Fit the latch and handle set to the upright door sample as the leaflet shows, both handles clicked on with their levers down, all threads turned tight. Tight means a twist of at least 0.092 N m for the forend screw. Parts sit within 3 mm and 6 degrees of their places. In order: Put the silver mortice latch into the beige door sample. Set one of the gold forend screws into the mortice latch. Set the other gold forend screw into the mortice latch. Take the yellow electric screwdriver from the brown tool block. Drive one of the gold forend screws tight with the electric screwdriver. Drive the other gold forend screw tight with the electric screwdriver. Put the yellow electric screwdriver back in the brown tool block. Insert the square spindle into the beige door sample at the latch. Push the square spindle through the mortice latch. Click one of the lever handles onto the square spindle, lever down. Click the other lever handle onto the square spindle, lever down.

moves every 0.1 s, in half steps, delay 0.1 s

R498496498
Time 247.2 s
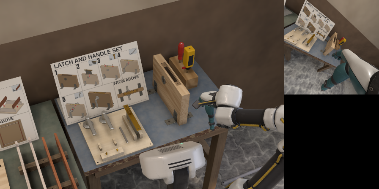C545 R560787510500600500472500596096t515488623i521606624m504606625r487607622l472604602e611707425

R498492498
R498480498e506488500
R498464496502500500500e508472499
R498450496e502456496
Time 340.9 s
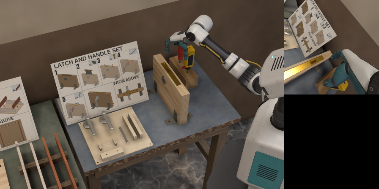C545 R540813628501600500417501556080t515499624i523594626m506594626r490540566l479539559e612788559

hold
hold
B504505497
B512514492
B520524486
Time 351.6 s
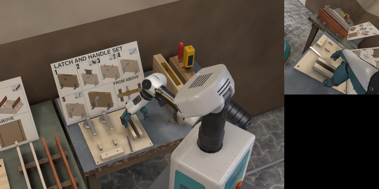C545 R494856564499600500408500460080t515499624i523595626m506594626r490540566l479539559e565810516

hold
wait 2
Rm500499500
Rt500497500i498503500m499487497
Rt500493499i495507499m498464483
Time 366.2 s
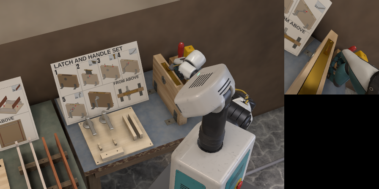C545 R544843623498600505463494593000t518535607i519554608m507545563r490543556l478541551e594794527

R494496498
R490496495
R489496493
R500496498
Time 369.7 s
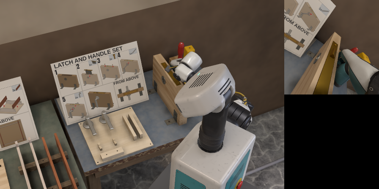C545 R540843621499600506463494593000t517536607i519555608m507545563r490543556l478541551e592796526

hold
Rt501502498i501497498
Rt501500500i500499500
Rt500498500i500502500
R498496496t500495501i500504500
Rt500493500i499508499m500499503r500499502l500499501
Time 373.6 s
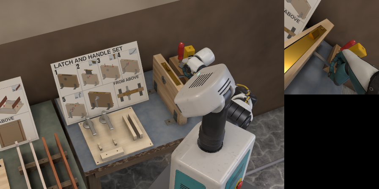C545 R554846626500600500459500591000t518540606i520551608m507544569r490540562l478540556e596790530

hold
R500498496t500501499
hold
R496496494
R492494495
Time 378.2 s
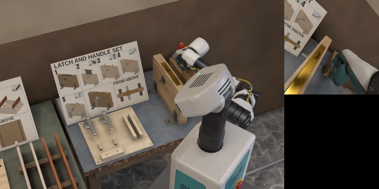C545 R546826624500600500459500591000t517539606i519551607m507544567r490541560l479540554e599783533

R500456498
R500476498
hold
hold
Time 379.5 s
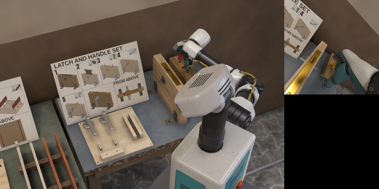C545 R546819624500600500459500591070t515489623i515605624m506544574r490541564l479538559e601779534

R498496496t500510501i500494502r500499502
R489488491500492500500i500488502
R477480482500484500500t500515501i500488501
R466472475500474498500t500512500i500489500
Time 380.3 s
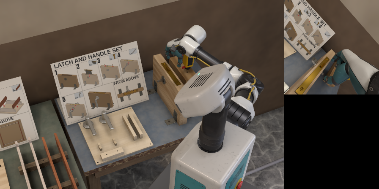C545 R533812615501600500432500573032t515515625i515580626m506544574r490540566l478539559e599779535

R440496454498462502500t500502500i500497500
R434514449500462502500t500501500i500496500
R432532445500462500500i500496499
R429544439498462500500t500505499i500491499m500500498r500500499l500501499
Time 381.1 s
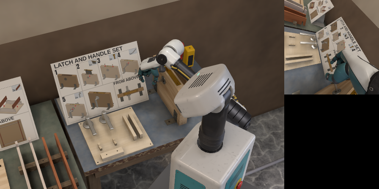C545 R503827591501600500403501524022t515521625i515572625m506543574r490540566l479539559e577798528

R425552438500462500500
R427552437500462500500
R429550439500464500500
R434546445500466502500
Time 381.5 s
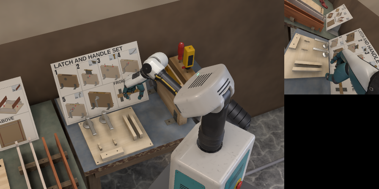C545 R487839578501600500400501496023t515521625i515573625m506543574r490540566l478539560e560805521

R442538450500470502500
R457528461500476500500
R470520470500484500500
R485510483500492500500
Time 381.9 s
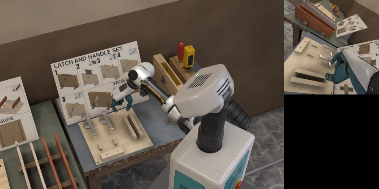C545 R477847570500600500403500477023t515521625i515573625m506543574r490540566l478539560e549806517

hold
hold
hold
hold
B500499501
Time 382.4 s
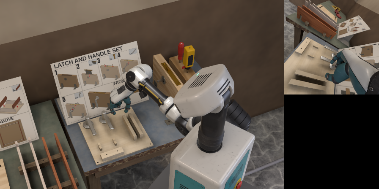C545 R476847570500600500403500476023t515521625i515573625m506543574r490540566l478539560e548806516

B504491509
B510478524
B516465538
B520457546
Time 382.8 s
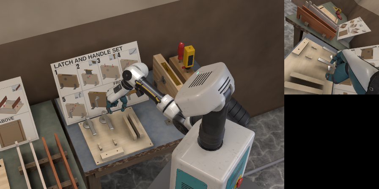C545 R469846572500600500405500470023t515521625i515573625m506543574r490540566l478539560e544805526

B520458545
B516467536
B509480522
hold
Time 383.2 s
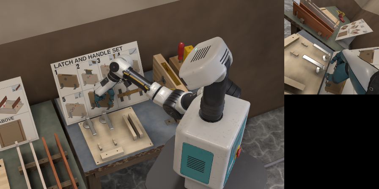C545 R456848583501600499408500460023t515521625i515573625m506543574r490540566l478539560e536806541

hold
hold
hold
hold
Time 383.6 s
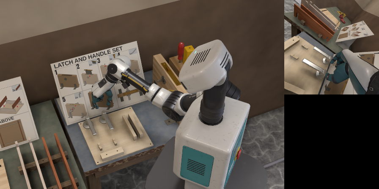C545 R456847579500600500409500460023t515521625i515573625m506543574r490540566l478539560e536806540

hold
hold
hold
hold
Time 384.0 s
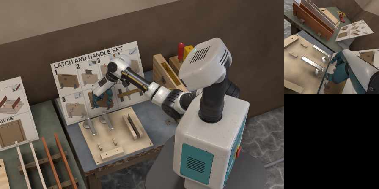C545 R456847581500600499409500460023t515521625i515573625m506543574r490540566l478539560e536806541

hold
hold
hold
hold
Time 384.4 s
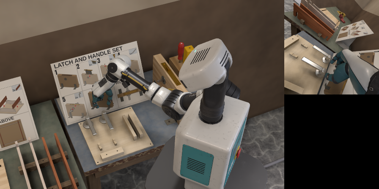C545 R456847580500600500409500460023t515521625i515573625m506543574r490540566l478539560e536806541

hold
hold
R504506496
R504514496
R504518496
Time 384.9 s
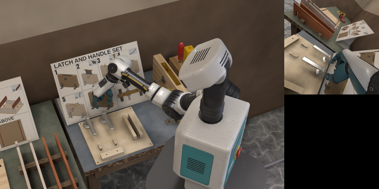C545 R456849580500600500409500460023t515521625i515573625m506543574r490540566l478539560e536806540

R502516498502500502500
hold
hold
hold
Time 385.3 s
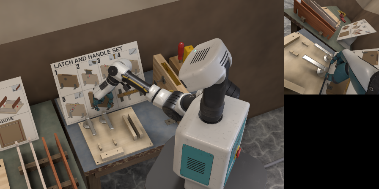C545 R457852580500600500409500460023t515521625i515573625m506543574r490540566l478539560e537807540

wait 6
R500514496
R500532496
R500538496498500498500
R502536498
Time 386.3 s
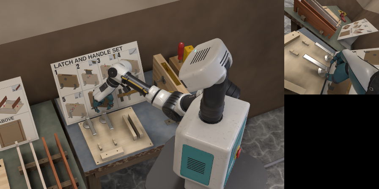C545 R456857580500600500409500459023t515521625i515573625m506543574r490540566l478539560e535807539

R502530498
R502520496
R500508496
hold
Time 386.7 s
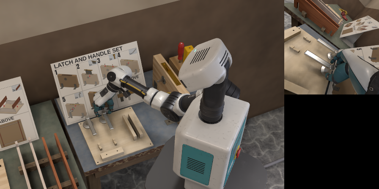C545 R457863580501600499409500460023t515521625i515573625m506543574r490540566l478539560e534806538

hold
hold
Rt500506500i500496500
hold
Rt500506500
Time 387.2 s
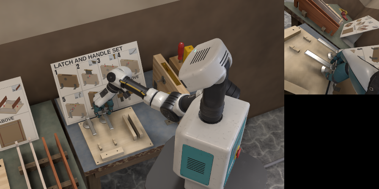C545 R456863580501600499409500459017t515525625i515570625m506543574r490540566l478539560e534806538

Rt500505500i500496500
Rt500505500
Rt500505500i500496500
Rt500504500i500496500
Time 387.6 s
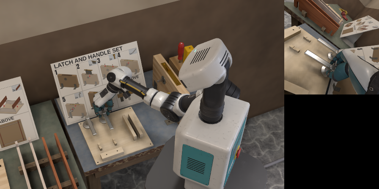C545 R456863580501600499409500459009t515530625i516566625m506543574r490540566l478539560e534806538

hold
Rt500500499i500496500
Rt500501499i499500500
Rt500506498i500497499m500500499r500500498l501500499
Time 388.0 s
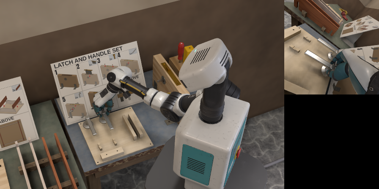C545 R457863580501600499409500460008t515531624i515564625m506543574r490540566l478539560e534806538

Rm500500497r500500497l501500497
Rr500500497
Rt500505499m500500497r500500497l500500498
Rm500500497r500501498l500501498
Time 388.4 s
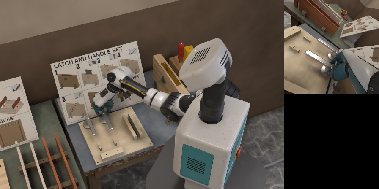C545 R457863580501600499409500459006t515532624i515564625m506544571r490540563l479539557e534806538

Rm500500497r500501498
hold
R500490498
R500478498t500504499
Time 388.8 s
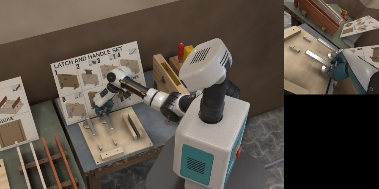C545 R457863580501600499409500460006t515532624i515564625m507544569r490541561l479540555e534806538

R500466498502502502500
R502462498
R502462498m500500501
R502460498t500503499
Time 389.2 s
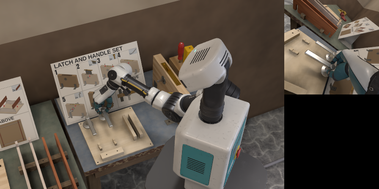C545 R456856580500600500408500460006t515532624i515564625m507544569r490541561l479540555e536807539

R502456494
R505450490
R507446487
R507444485
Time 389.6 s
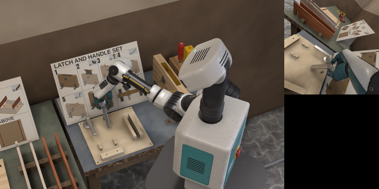C545 R457846579500600500408500460006t515533624i515564625m507544569r490541561l479540555e538807540

R505444486
R505442486
R505448488
R505458490
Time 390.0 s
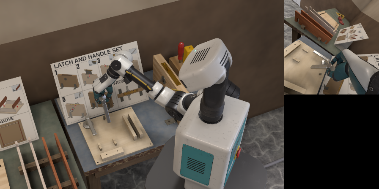C545 R458835576500600500408500460006t515533624i515564625m507544569r490541561l479540555e540807541

R503472492
R502486496
R500494498
hold
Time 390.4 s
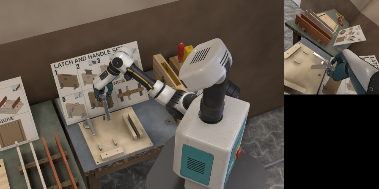C545 R459832576500600500408500460006t515533624i515564625m507544569r490541561l479540555e540807541

hold
hold
hold
hold
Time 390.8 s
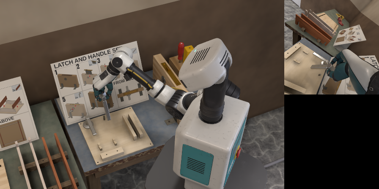C545 R459832576500600500408500460006t515533624i515564625m507544569r490541561l479540555e540807541

Rt500507499i501493498r500500501l500500501
Rt501513497i502487496m500500499r500501499l500500499
Rt502518494i503482494m500500497r500501498l500500498
Rr500500497
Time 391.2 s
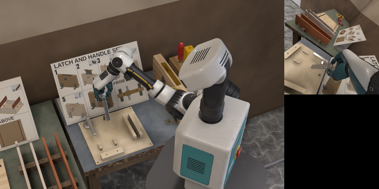C545 R458832576500600500408500460004t515534624i516563625m507544568r490541560l478540555e540807541

Rm500500497r500501497l500501498
Rm500500497l500501498
Rr499501498
hold
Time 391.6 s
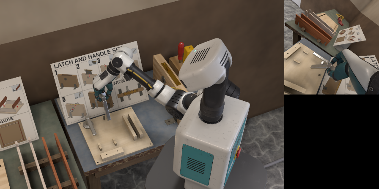C545 R458832575500600500408500460004t515535624i516563625m507544564r490542557l478541552e540807541

R502494498502502500500m500501499r500501498l500501499
R508492501504508500500
R519492507506516500500
R529490514508524497500
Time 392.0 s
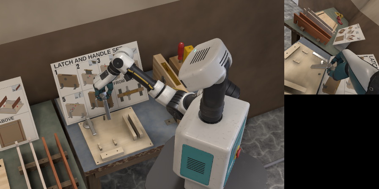C545 R460832577500600503406501466004t515535624i516563625m507545563r490543556l478542551e542808541

R536486519508530497500
R538484521510534497500
R540486521512536497500
R540486521512536497500
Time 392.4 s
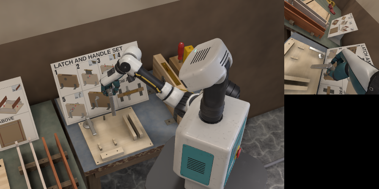C545 R468829582504600509401505491004t515535624i516563625m507545563r490543556l478542551e551810541

R538486521512536497500
R538484521510536495500
R540484523510536495500
R540486523512536497500
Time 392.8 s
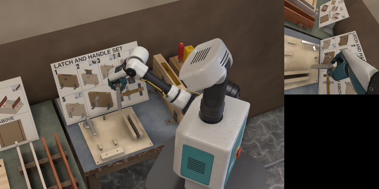C545 R477827587510598515402507519004t515535624i516563625m507545563r490543556l478542551e558812541

R538486521512536497500
R538486521512536495500
R538486521512536495500
R538486521512536495500
